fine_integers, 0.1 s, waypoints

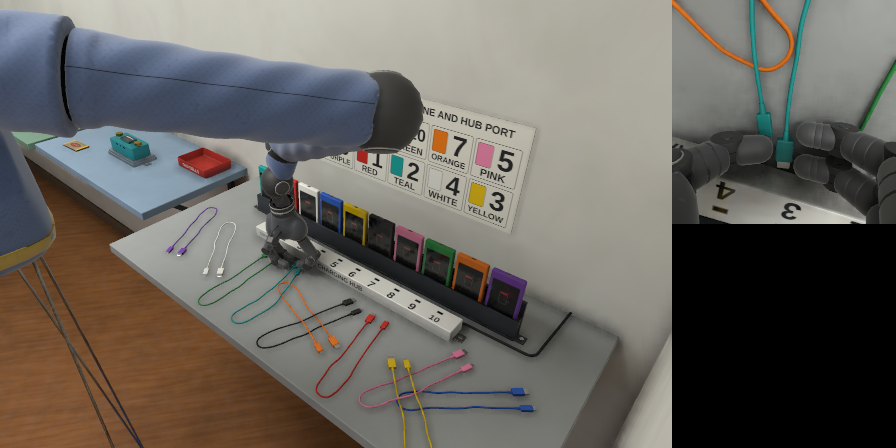R 676 -124 859, 13 -2 -99, -34 94 -7, 18, tips 0 -21 159, 15 20 160, -15 20 160. Base. Camera 39 -950 1661, 58 61 -54, 73 -69 1
67593,-12383,85892,-5344,29661,-718,1794,0,-2088,15857,1517,1953,15983,-1517,1959,15979,0,0,0

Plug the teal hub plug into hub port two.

67568,-12381,85903,-5344,29659,-708,1908,0,-2096,15887,1517,2031,16004,-1517,1994,15981,64,43,5
